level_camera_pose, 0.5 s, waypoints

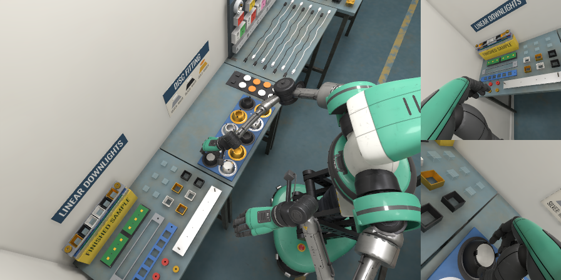R -84 1266 634, -1 100 2, -94 -2 35, 29, tips 15 17 124, 15 77 125, 6 43 74, -10 40 66, -22 39 59. L 80 932 229, 0 100 0, 100 0 -2, 96, tips 15 12 123, 21 -106 124, 4 -106 125, -13 -107 122, -28 -104 102. Base. Camera 1318, -6 87 49, 100 7 0
R479817408499600502406498535029t500500500i500500500m500500500r500500500l500500500 L520733307500600500600500498096t500500500i500500500m500500500r500500500l500500500 B500500500

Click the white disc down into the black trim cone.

R479815409501600501406500535009t500514500i500487500r500500499
